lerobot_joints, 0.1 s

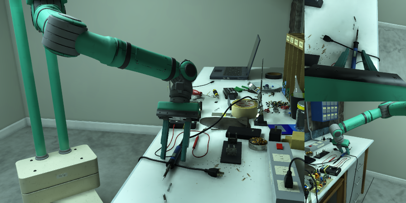R joints 11 85 -113 97 -124 95 138, 654 195 20, 42 -43 -80, -71 -70 0, 50. Camera 1354 -231 446, -85 44 -29, 47 88 -5
{"j1.pos": 10.5, "j2.pos": 85.1, "j3.pos": -112.8, "j4.pos": 96.8, "j5.pos": -123.8, "j6.pos": 95.3, "j7.pos": 137.9, "grip.pos": 39}

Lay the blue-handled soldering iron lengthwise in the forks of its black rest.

{"j1.pos": 10.6, "j2.pos": 85.2, "j3.pos": -112.8, "j4.pos": 96.9, "j5.pos": -123.8, "j6.pos": 95.3, "j7.pos": 137.9, "grip.pos": 8}
